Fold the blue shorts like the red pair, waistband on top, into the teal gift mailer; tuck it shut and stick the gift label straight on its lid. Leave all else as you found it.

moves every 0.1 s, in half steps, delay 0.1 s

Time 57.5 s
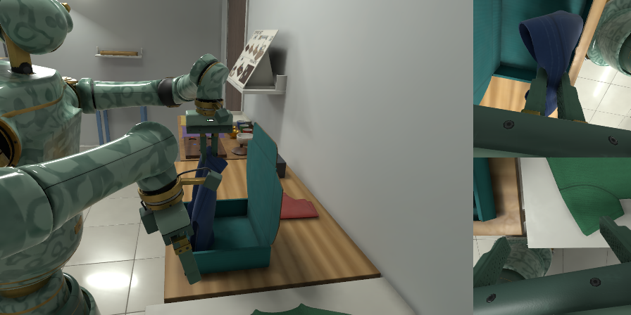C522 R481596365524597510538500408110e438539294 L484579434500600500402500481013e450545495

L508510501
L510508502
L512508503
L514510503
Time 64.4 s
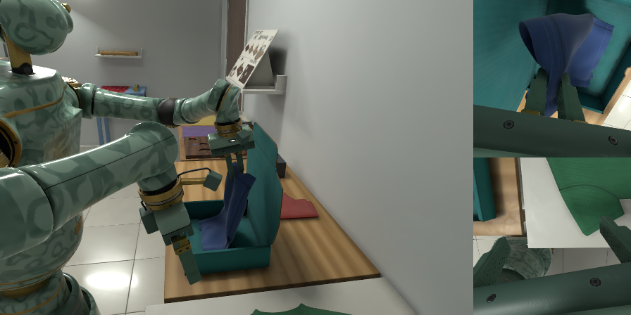C522 R481596365524597510538500408110e438539294 L503590438519598503404519481013e450561491

L486462497500500504500
L484460496498500504500
L482458497498500506500
L482456497
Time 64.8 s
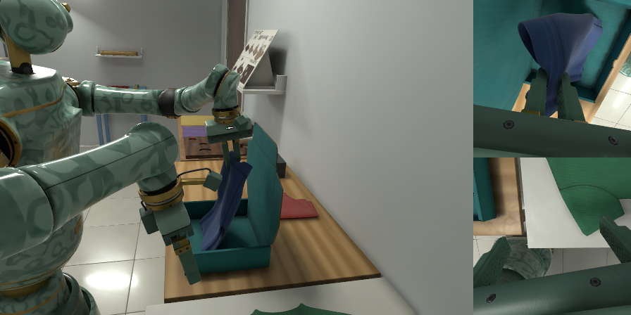C522 R481596365524597510538500408110e438539294 L500582437515599503403515481013e451553491

L482456497498500504500
L480458496498500504500
L478458495500500504500
L478460495
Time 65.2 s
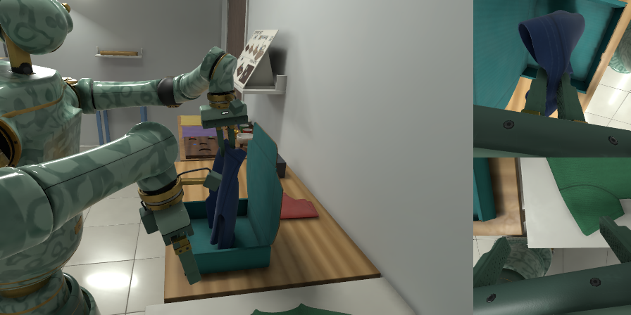C522 R481596365524597510538500408110e438539294 L496573436512599502403512481013e451545492

L478464495498500504500
L478470495
L478474495
L476476495
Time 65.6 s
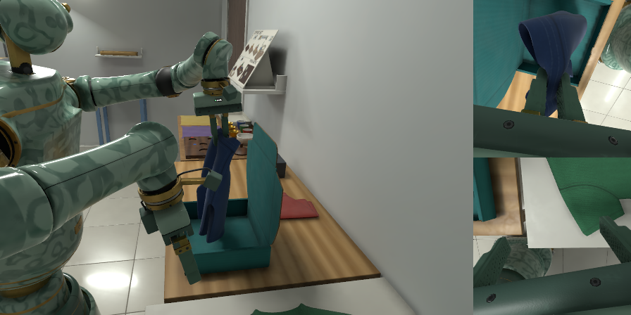C522 R481596365524597510538500408110e438539294 L491566435510599502402510481013e450537493

L474478496
L474480496
L472480495
L472482495
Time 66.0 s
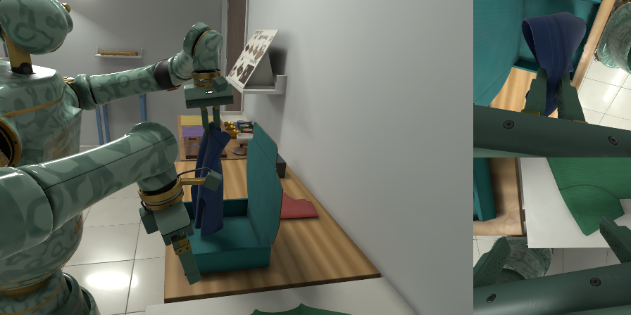C522 R481596365524597510538500408110e438539294 L486561434510599502403511481013e449532494

L470484494
L470486494
L472488495
L473492493
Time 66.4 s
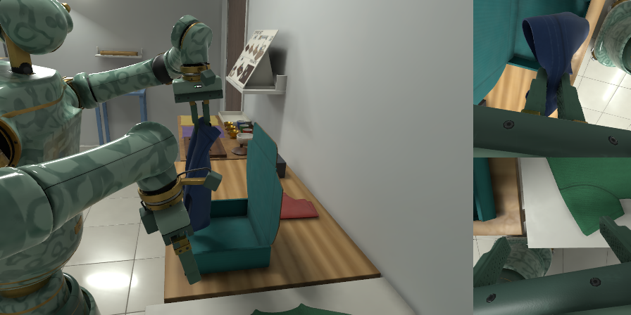C522 R481596365524597510538500408110e438539294 L480558433511599502403511481013e447528496

L471494492
L470496494
L470498494
L466500493
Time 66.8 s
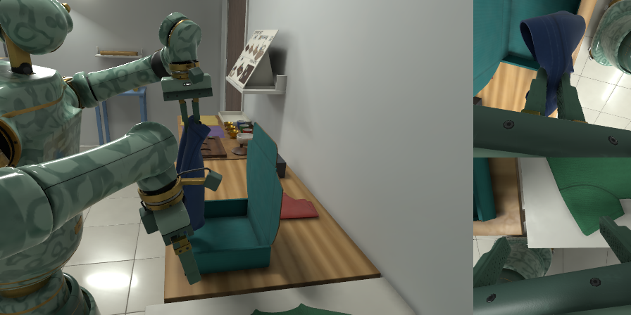C522 R481596365524597510538500408110e438539294 L473558432510599502402511481013e446525497

L466500495
L466500495
L466500493
L466502493
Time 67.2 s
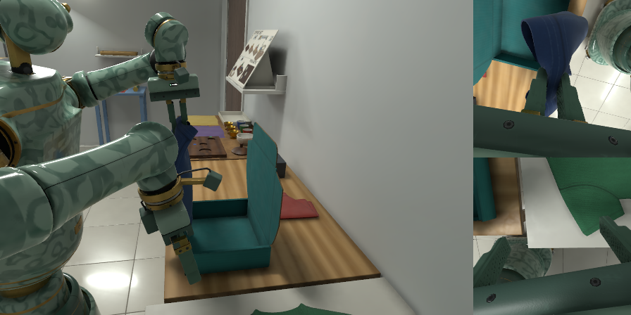C522 R481596365524597510538500408110e438539294 L467558431510599502402511481013e445523498

L468502493
L470502494
L474502496e500500500
L478504495e501504503
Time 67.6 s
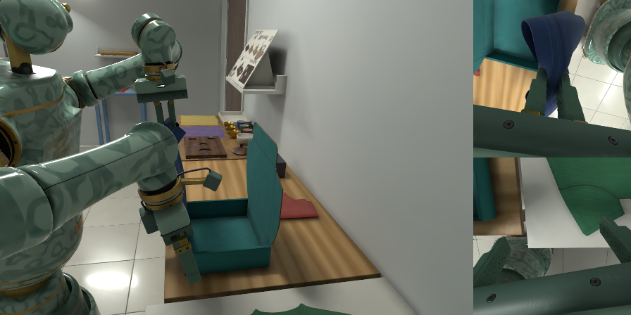C522 R481596365524597510538500408110e438539294 L460559429510599502403511481013e444521499

L483504495e501504503
L488506497
L490510498
L492512499
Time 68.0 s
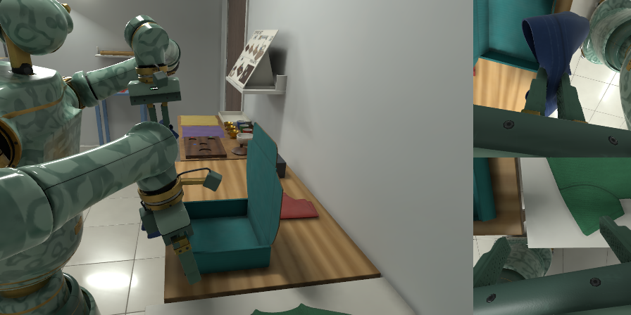C522 R481596365524597510538500408110e438539294 L457560428510599502402510481013e445522499

L492516499499500502500
L492520499
L492522499499500502500
L492524499
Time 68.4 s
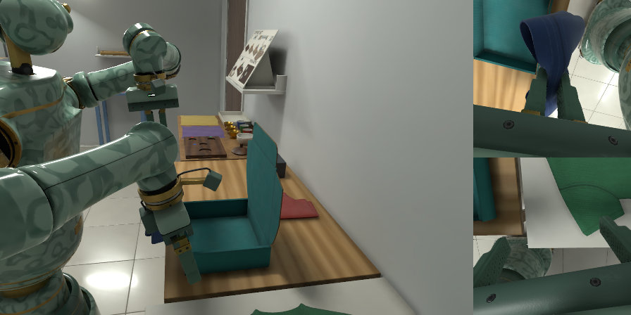C522 R481596365524597510538500408110e438539294 L455564428509600502402509481013e445524499

L494524500499500502500
L496522500
L496520500499500502500
L496520498
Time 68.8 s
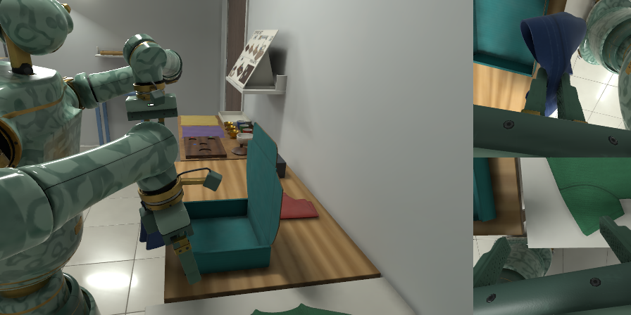C522 R481596365524597510538500408110e438539294 L454570428508600501402508480013e446528499

L496516498
L496510498
L497506501
L497502501
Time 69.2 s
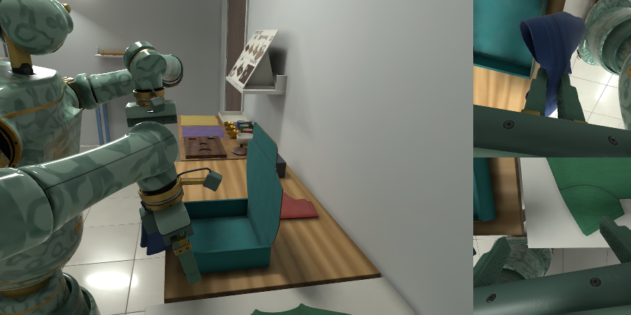C522 R481596365524597510538500408110e438539294 L453573428508600501402508480013e447530499

hold
hold
hold
hold
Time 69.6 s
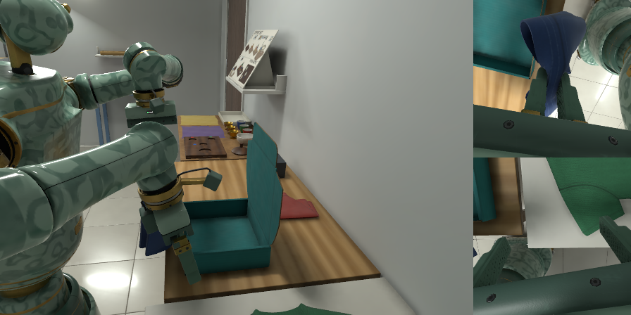C522 R481596365524597510538500408110e438539294 L453573428508600501402508480013e447531500

hold
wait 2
L502502501499500502500
L504504502
L507506503501500503500e503512497
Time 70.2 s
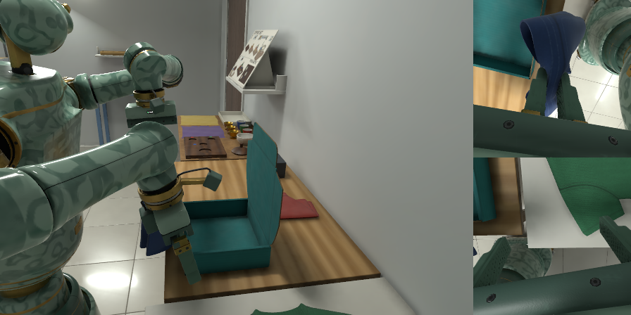C522 R481596365524597510538500408110e438539294 L454574428507600501402507480013e447531500

L510508502e504518500
L513510501499500502500
L516510504499500502500
L516510504499500502500
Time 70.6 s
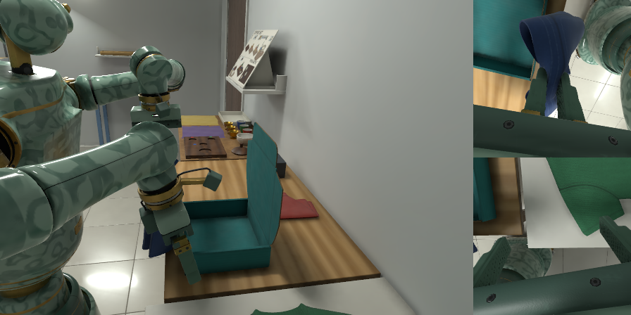C522 R481596365524597510538500408110e438539294 L455575428505600501402506480013e448535500

L516510504499500502500
L516508504499500502500
L516508504499500502500
L518506503499500502500
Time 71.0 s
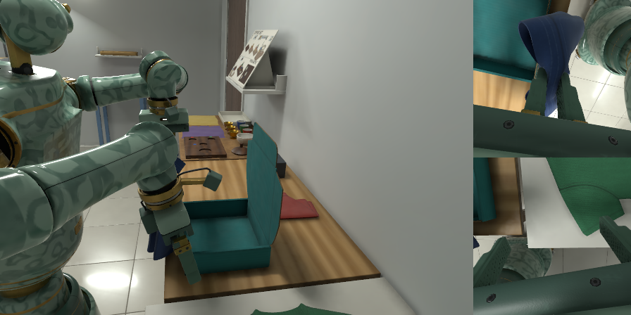C522 R481596365524597510538500408110e438539294 L460578429503600501402504480013e448537500

L520506504499500502500
L520506504499500502500
L519506506
L519506506499500502500
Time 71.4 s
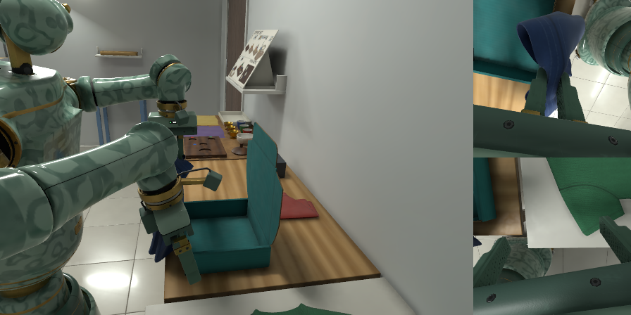C522 R481596365524597510538500408110e438539294 L463579430502600500402502480013e449540500

L522506505
L522506505
L520506504
L520508504
